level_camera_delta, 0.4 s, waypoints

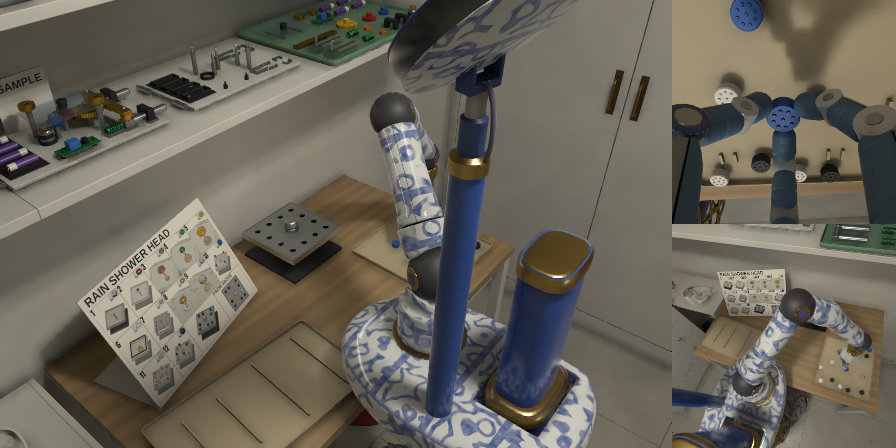R 215 1045 1394, 0 100 1, 96 0 27, 19, tips 0 -18 146, 15 8 146, -16 9 146. Base. Camera 1118, -1 59 81, 100 2 0

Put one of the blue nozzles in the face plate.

R407482476499472500485t500506497i493497497m507494497 B500500500
